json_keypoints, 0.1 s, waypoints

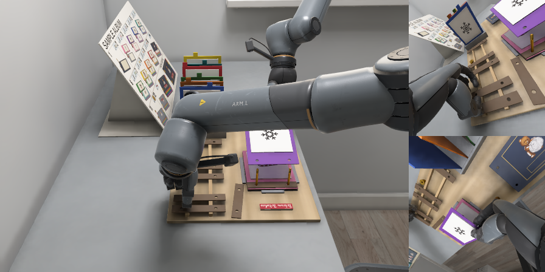R 477 -43 104, -7 96 -26, 6 -26 -96, 0, tips 17 39 123, 24 55 124, 6 55 124, -14 43 56. L 672 166 24, 0 0 -100, -30 95 0, 11, tips 17 -27 108, 26 -65 109, 6 -44 75, -13 -40 66. Base. Camera 551 816 582, 10 -84 -53, -99 -11 -1
{"right": {"points": [485.8, -158.2, 135.7, 476.6, -40.1, 114.0, 477.7, -45.3, 94.7], "thumb": [16.9, 38.9, 123.1], "index": [24.2, 54.8, 124.4], "middle": [5.6, 54.5, 123.9], "ring": [-13.5, 42.7, 56.4]}, "left": {"points": [672.2, 166.5, 144.0, 666.9, 181.0, 23.9, 676.3, 151.5, 24.0], "thumb": [17.0, -27.3, 107.8], "index": [25.6, -65.3, 109.3], "middle": [5.6, -44.1, 74.8], "ring": [-13.1, -40.3, 66.5]}, "base": [0.0, 0.0, 0.000]}

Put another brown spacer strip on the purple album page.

{"right": {"points": [484.4, -149.2, 133.9, 475.4, -31.1, 112.4, 476.5, -36.2, 93.1], "thumb": [18.7, 55.5, 116.9], "index": [23.2, 45.8, 120.7], "middle": [5.6, 47.9, 120.8], "ring": [-13.4, 42.7, 56.3]}, "left": {"points": [671.7, 166.4, 143.8, 666.5, 180.8, 23.8, 675.9, 151.5, 23.8], "thumb": [17.0, -27.5, 107.8], "index": [26.1, -65.3, 109.2], "middle": [5.6, -44.2, 74.1], "ring": [-13.4, -41.0, 65.8]}}
